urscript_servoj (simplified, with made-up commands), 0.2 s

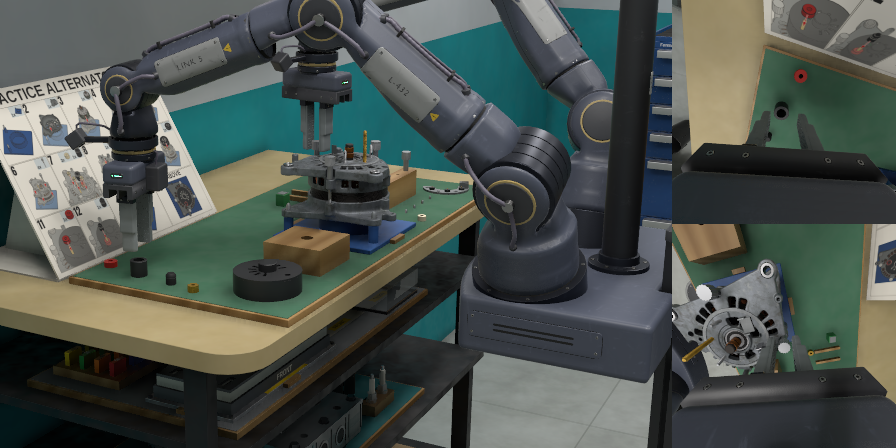R joints -14 42 26 79 -34 77 -35, 490 -11 152, 0 0 -100, 99 -13 0, 22. L joints 3 46 -16 62 -9 68 1, 590 348 67, 0 0 -100, 20 -98 0, 38. Torso joints 498. Base. Camera -387 1596 547, 44 -85 -28, -89 -46 1
right: servoj([-0.2384, 0.7345, 0.4527, 1.3754, -0.5970, 1.3497, -0.6159])
right: rq_move(204)
left: servoj([0.0503, 0.7985, -0.2753, 1.0877, -0.1560, 1.1902, 0.0184])
left: rq_move(166)
set_torso([0.498])
set_base([0.000, 0.000, 0.0000])

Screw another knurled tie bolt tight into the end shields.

right: servoj([-0.1860, 0.7566, 0.5434, 1.3727, -0.6534, 1.3770, -1.0606])
set_base([0.000, 0.000, 0.0002])
